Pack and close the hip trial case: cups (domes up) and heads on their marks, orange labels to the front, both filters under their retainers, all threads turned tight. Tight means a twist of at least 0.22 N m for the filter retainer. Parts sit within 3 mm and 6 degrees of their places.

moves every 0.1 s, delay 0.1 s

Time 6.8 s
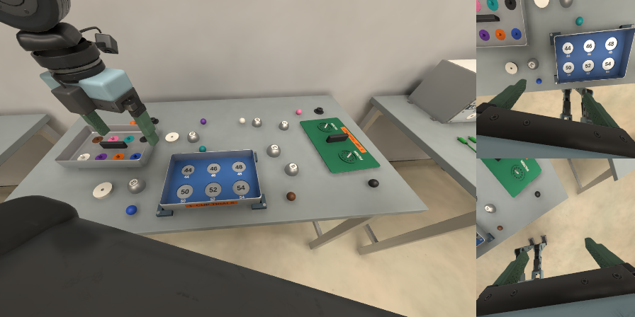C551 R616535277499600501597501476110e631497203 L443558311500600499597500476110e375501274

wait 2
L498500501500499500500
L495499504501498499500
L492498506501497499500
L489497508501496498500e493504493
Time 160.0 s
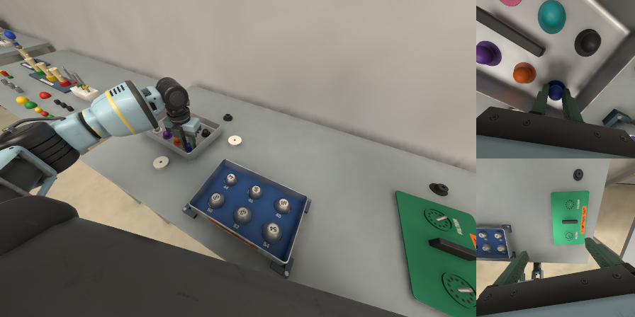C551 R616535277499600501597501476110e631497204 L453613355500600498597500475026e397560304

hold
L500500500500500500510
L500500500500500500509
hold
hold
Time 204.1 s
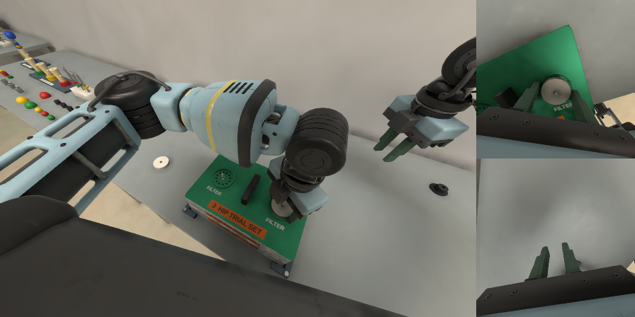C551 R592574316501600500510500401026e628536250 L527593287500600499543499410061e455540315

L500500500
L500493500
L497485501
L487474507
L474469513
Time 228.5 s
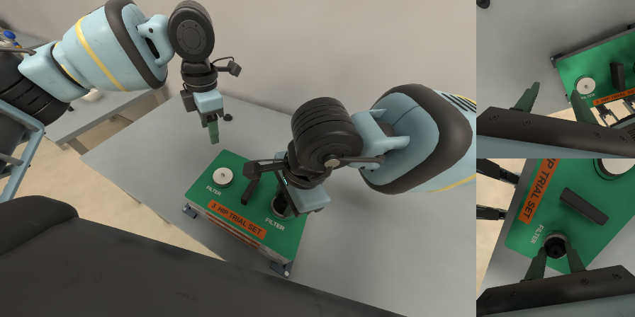C551 R528587288501600500475500597036e603537274 L482572329499600499544499410061e409533311

R500500500500459500500
R500500500500450500500
R500500500500448500500
R500500500500448500500
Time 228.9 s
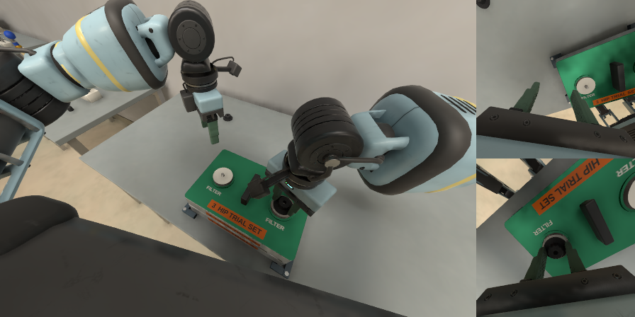C551 R528587288500600500431501572036e603538274 L482572329499600499544499410061e409533311

R500500500500448500500
R500500500500448500500e499499500
R500500500500447500500
R499499500500448500500
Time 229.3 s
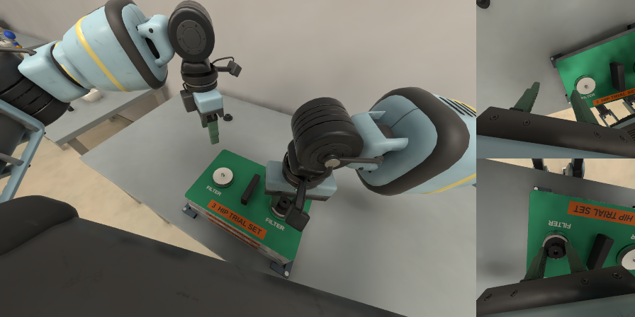C551 R528587288500600500401501512036e603539274 L482572329499600499544499410061e409533311

R499500500500448500500
R500500500500448500500
R501500500500448500500
R500500500500448500500
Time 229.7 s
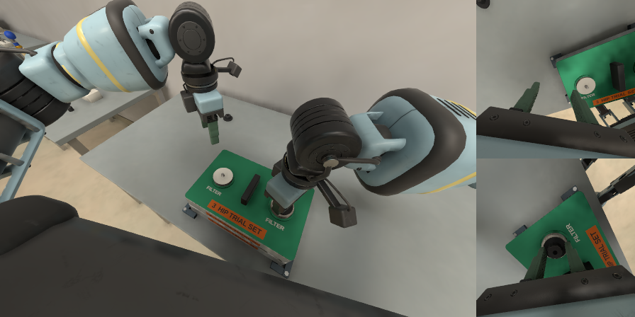C551 R527588288501600499428500431036e602540275 L482573330499600499544499410061e409533311

R500500500500448500500
R500500500500448500500
R500500500500448500500e500499500
R500500500500448500500
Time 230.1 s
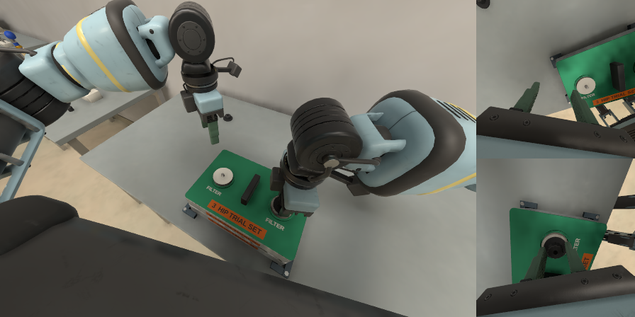C551 R528588288501600500498500400036e602542275 L482573330499600499544499410061e409533311

R500500500500447500500
R500500500500447500500
R500500500500448500500
R500499500500448500500
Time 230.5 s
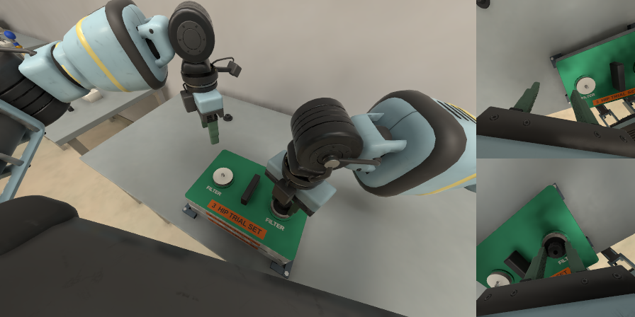C551 R527587288501600500562500421036e602542275 L482573329499600499544499410061e409533311

R500499500500448500500
R499500500500448499500
R499501500500448499500e499499501
R500500500500448500500
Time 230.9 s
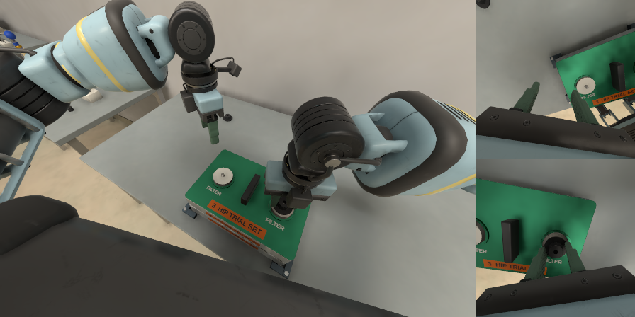C551 R527587288500600500599500488036e602543275 L482573329499600499544499410061e409533311

R500500500500448500500
R500500500500448500500
R500500500500451500500
R500500500500469500500
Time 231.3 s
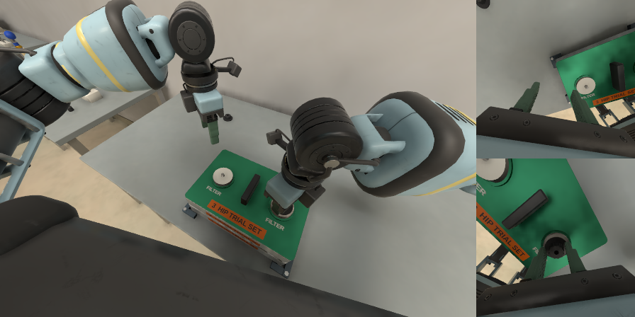C551 R527587288500600500572500569036e602544275 L482573329499600499544499410061e409533311

R500500500
hold
R500500500500500499464
hold
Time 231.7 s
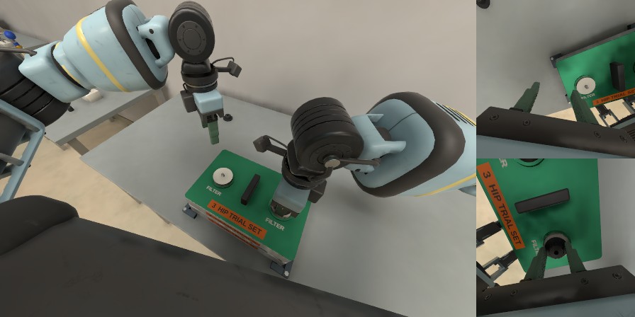C551 R527587288500600500551500586036e602544275 L482573329499600499544499410061e409533311

hold
hold
R500500500500504500500
R500500500500522500500
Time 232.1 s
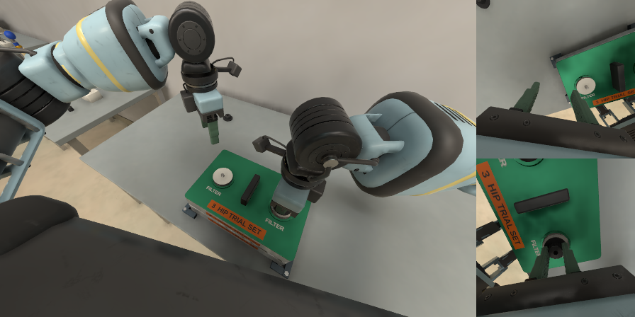C551 R527587288501600500551500586025e602544275 L482573329499600499544499410061e409533311

R500500500500541501500e502497499
R500500500500551501500
R500500500500552500500
R500500500500552500500
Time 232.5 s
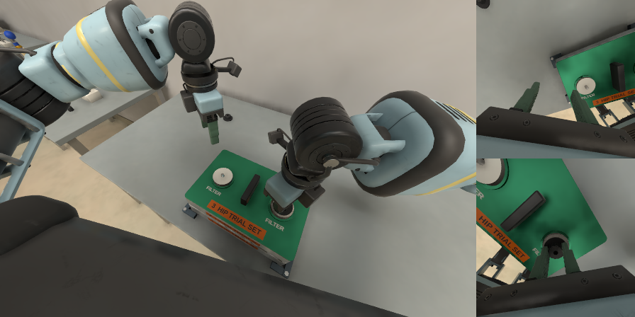C551 R527587288501600500587499550025e602543275 L482573329499600499544499410061e409533311

R500500500500552500500
R500500500500553500500e501496500
R500500500501553500500
R500500500501552500500
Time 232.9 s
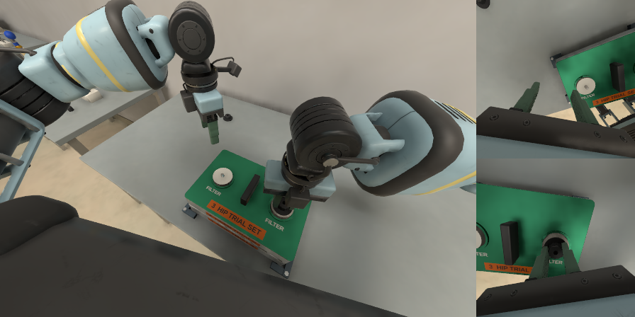C551 R527587288501600499597499474025e602542275 L482573329499600499544499410061e409533311

R499500500500552500500
R499500500500552500500
R500500500501552500500e502496499
R500500500501552500500
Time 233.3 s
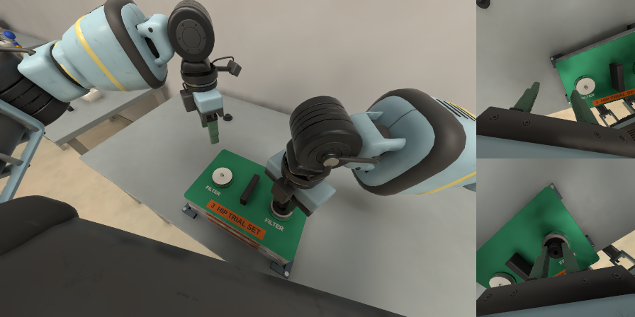C551 R527587288501600499550499413025e602542275 L482572329499600499544499410061e409533311

R500500500500552500500
R500500501501553500500
R500500501501553500500e500496500
R500500501501552500500
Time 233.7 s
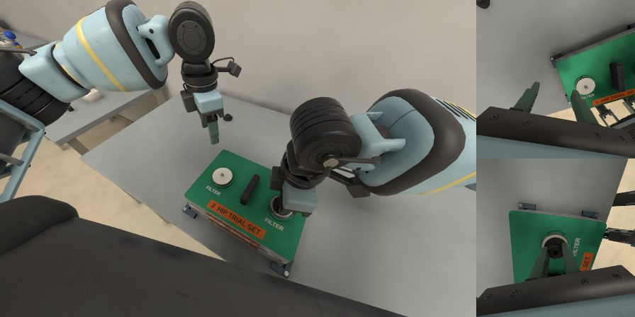C551 R527587288501600499483499401025e602541275 L482573329499600499544499410061e409533311

R500500500501552500500
R500500501501552500500e502496499
R500500501501552500500
R500500501501553500500
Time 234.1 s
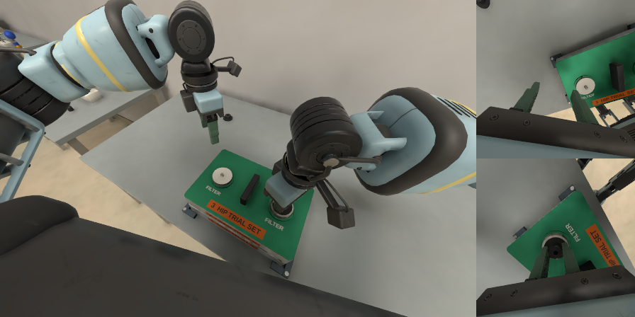C551 R527587288501600499413500450025e602540275 L482573329499600499544499410061e409533311

R500500500501553500500
R500500500501553500500e500495500
R500500500500552500500
R501500500500552500500
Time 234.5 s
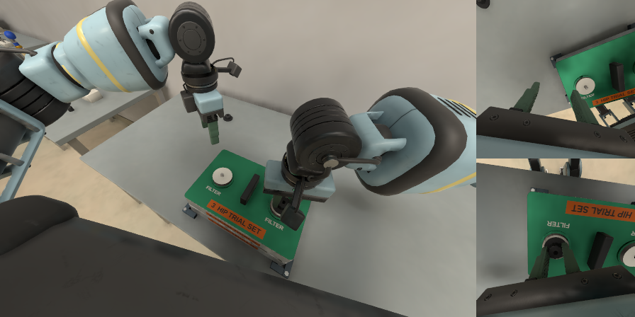C551 R527587288500600500404500527025e603539275 L482573329499600499544499410061e409533311

R501500500500552500500
R500500500500552500500e500495500
R500500500500549500500
R500500500500530500500
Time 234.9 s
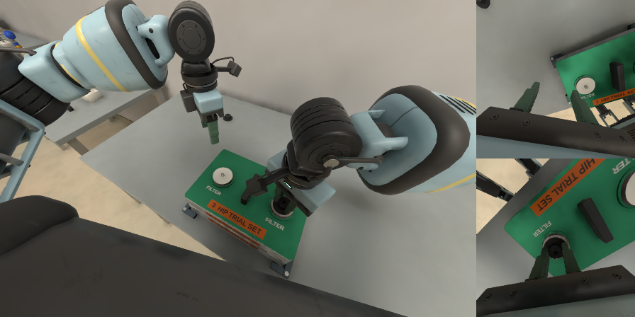C551 R527587288500600500451500587025e603537274 L482572329499600499544499410061e409533311

R500500499500511500500
hold
hold
R500500500500500500511
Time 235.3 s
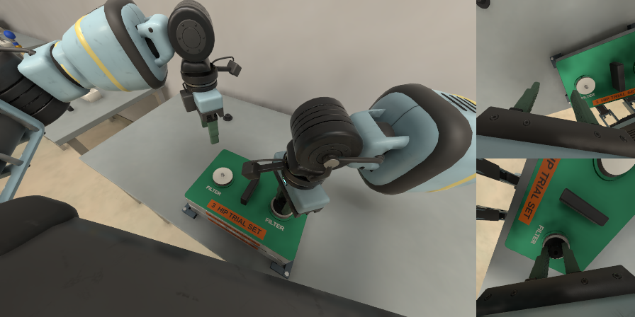C551 R527587288501600500476500597025e603537274 L482572329499600499544499410061e409533311

hold
hold
hold
R500500500500496500500
